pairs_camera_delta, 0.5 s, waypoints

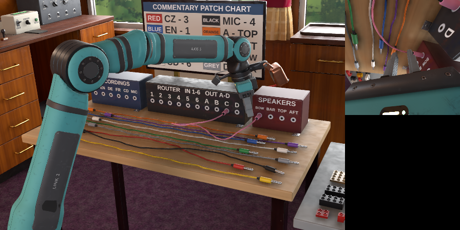R 261 -13 1528, 27 89 36, -1 -37 93, 24. Camera 648, -5 -93 -36

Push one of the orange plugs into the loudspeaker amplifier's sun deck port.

position x=+47 y=+15 z=-27 rotation rx=+1.4 ry=+28.1 rz=+11.0
